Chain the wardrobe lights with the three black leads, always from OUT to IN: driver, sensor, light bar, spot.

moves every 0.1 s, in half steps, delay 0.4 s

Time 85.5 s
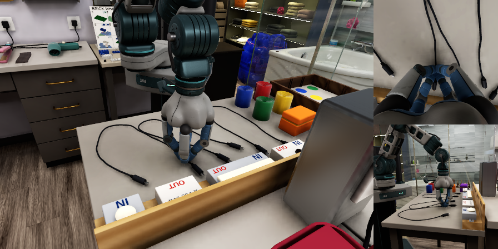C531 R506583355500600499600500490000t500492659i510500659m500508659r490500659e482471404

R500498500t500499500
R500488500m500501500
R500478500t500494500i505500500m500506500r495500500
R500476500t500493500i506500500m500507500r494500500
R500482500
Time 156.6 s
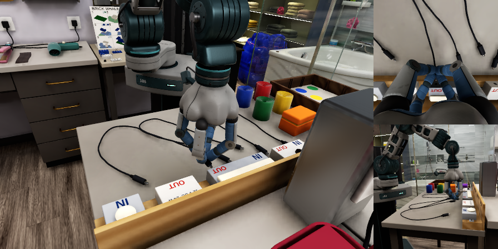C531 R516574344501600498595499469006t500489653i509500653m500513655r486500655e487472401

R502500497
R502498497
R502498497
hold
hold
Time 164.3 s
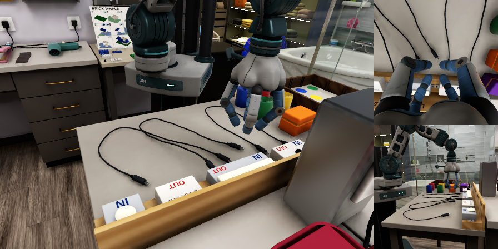C531 R544566366500600499597500476033t500474657i525500658m500526657r475500657e498468412

R505522491
hold
hold
hold
R500500500
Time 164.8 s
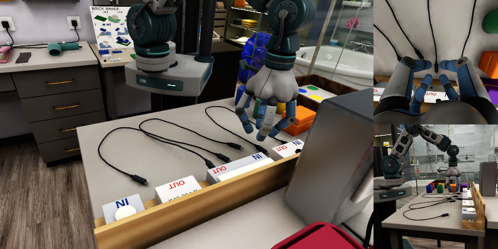C531 R553574369500600500598500478033t500474657i525500658m500526657r475500657e506471410

hold
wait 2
R500512500500498500500
R500526500500496500500
R500532500500496500500
R502530501
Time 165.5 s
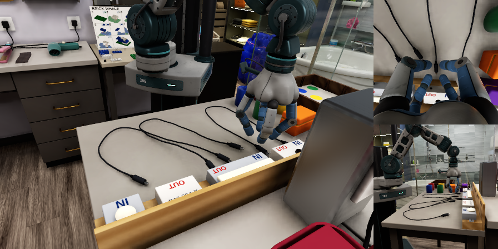C531 R553574368500600499598500478033t500474657i525500658m500526657r475500657e507472409

R502524501500498500500
R500516500
R500512500
R499510502
hold
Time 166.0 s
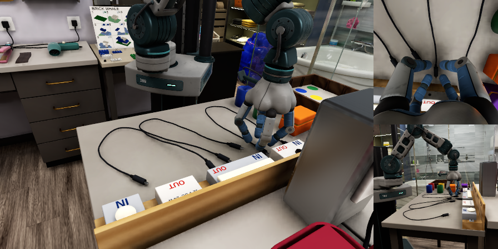C531 R553580368500600500598500480033t500474657i525500658m500526657r475500657e509474408

hold
Ri501500500
hold
hold
R498500499
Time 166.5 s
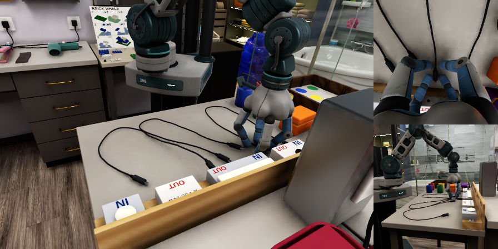C531 R553584369500600500598500481033t500474657i526500657m500526657r475500657e510475407

hold
R498500499
Rt500506500i495500500m500495500r505500500
Rt500510500i490500500m500490500
Rt500505500i493500500r505500500
Rt500505500i495500500m500495500r505500500
Ri497500500m500497500r505500500
Rt500508496i488500494m500488494r513500494
Rt500515491i476500485m500475485r525500485
Rt500510494i484500490m500482489r518500489
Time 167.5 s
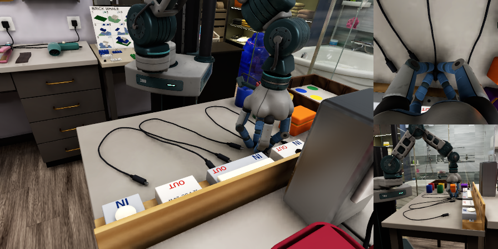C531 R553584368500600500598500481018t500481657i518500657m500518657r479500658e510475407

Rt500507497i489500494m500481490r518500490
Rt500503499i494500497m500486493r513500493
R501500498t500499501i499500500m500493497r506500497
R502500497t500498501i501500501m500494497r505500498
R502502497
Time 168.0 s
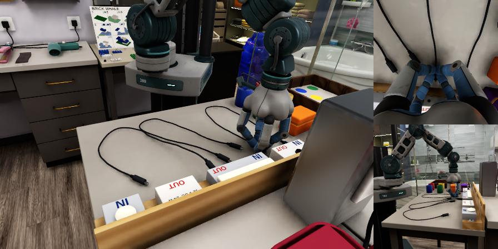C531 R553584368500600500598500481006t500490653i509500653m500515656r483500656e510475407

hold
R501502498
hold
hold
hold
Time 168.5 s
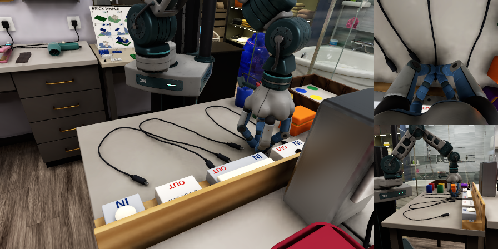C531 R553583368500600500598500481008t500488655i510500654m500516657r483500656e510475406

Rm500495498r504500498
Rm500498499r502500499
Rt500499500i501500500m500501500r499500500
Rt500497500i503500500m500503500r497500500
Rt500495500i505500500m500505500r495500500
Rt500490501i511500501m500509500r491500500
